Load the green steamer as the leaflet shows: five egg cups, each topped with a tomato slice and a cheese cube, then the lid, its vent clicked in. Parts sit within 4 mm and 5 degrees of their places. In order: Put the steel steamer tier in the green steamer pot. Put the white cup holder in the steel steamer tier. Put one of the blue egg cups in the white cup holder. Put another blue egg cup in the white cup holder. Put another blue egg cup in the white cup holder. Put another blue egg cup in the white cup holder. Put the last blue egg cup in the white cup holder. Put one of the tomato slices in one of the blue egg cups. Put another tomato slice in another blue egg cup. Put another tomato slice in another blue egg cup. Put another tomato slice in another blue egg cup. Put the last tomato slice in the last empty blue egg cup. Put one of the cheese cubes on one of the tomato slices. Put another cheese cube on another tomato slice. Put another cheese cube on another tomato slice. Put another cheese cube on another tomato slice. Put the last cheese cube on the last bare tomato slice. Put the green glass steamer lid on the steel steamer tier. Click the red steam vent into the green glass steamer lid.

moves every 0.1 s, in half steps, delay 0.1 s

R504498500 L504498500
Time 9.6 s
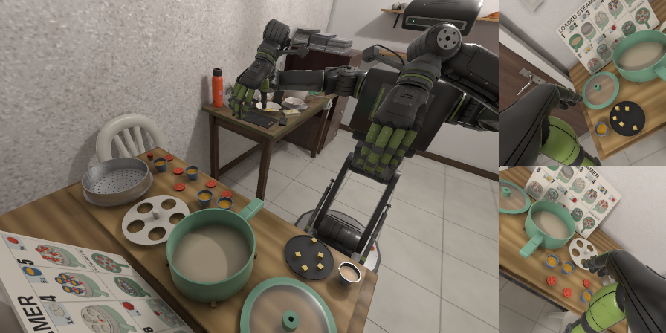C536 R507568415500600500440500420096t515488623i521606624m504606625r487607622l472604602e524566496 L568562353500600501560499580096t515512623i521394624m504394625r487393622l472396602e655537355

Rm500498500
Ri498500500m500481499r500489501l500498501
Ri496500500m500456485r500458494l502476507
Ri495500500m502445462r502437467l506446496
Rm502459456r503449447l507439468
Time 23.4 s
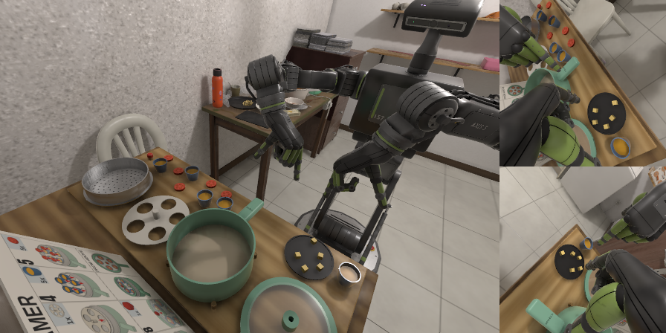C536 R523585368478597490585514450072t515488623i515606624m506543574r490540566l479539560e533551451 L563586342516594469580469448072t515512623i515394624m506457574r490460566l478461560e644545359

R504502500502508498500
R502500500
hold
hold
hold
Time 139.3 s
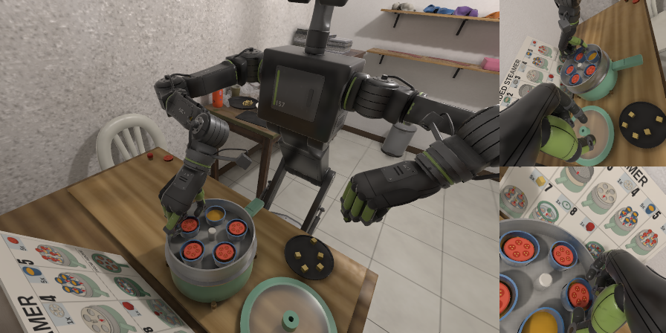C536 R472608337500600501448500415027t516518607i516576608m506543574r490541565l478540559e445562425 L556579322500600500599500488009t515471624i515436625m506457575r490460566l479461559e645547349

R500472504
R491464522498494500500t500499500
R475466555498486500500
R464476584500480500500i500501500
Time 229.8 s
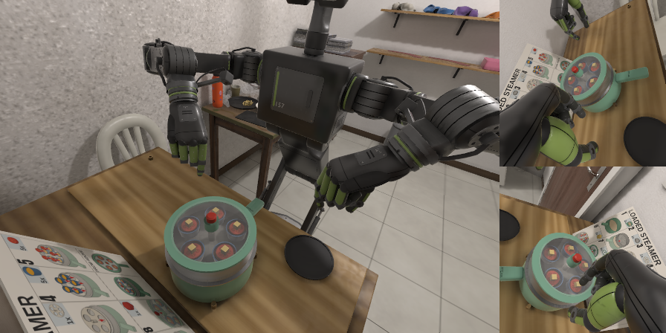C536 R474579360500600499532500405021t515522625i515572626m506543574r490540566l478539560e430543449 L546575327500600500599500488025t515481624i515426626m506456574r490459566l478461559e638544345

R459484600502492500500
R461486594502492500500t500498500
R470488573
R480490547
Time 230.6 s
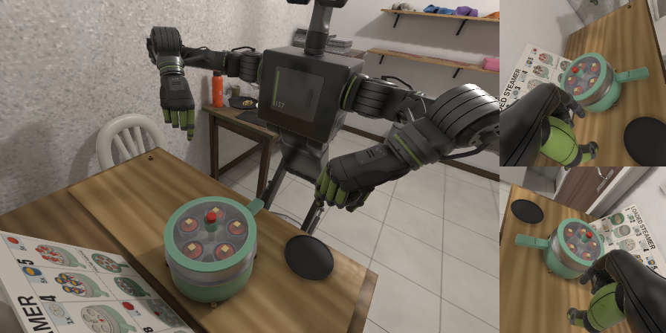C536 R463574387500600500539500408024t515519625i516574626m506543574r490540566l478539560e426545477 L545575327500600500599500488025t515481624i515426626m506456574r490459566l478461559e638544344

hold
hold
hold
hold
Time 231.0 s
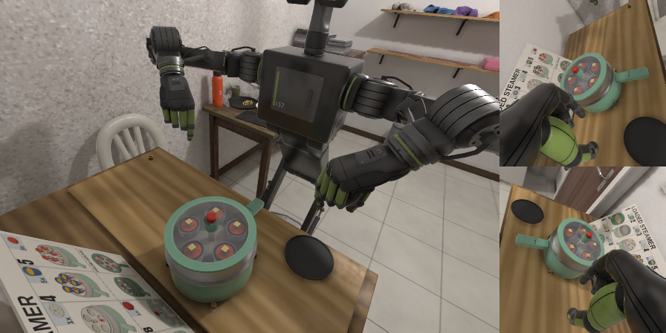C536 R463574387500600501539501408024t515519625i516574626m506543574r490540566l478539560e426545477 L546575327500600500599500488025t515481624i515426626m506456574r490459566l478461559e638544344

hold
hold
hold
hold
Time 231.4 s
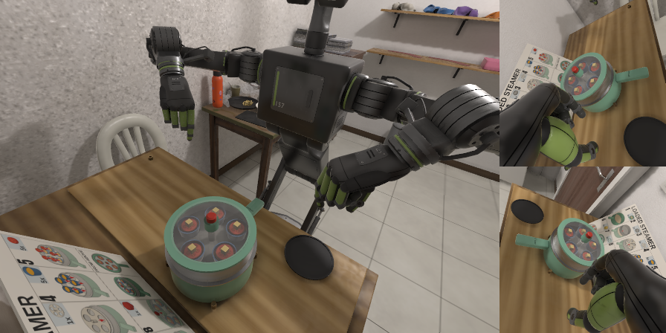C536 R463574387500600501539501408024t515519625i516574626m506543574r490540566l478539560e426545477 L546575327500600500599500488025t515481624i515426626m506456574r490459566l478461559e638544344

hold
hold
hold
hold
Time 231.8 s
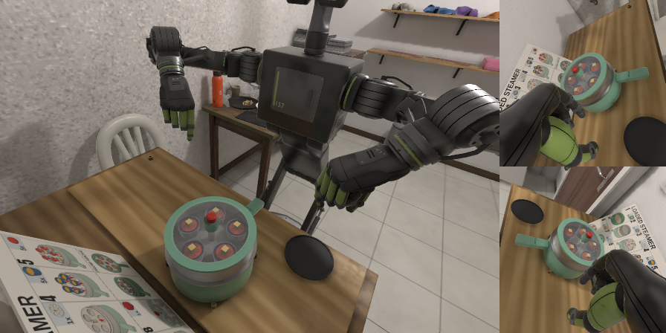C536 R463574387500600501539501408024t515519625i516574626m506543574r490540566l478539560e426545477 L546575327500600500599500488025t515481624i515426626m506456574r490459566l478461559e638544344

done
